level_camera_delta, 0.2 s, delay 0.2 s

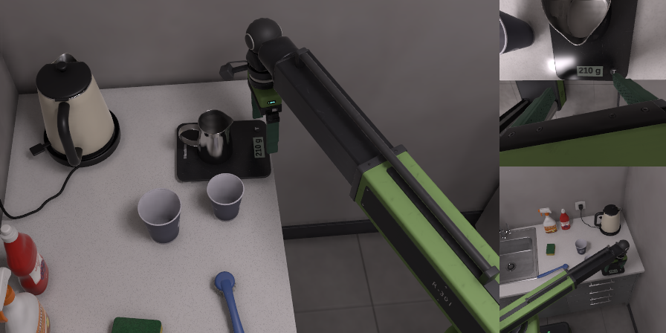R 52 1166 894, 4 99 -17, -26 17 95, 110. Camera 1258, 1 83 56, 100 -1 0

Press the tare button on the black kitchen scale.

R500545500500500500500
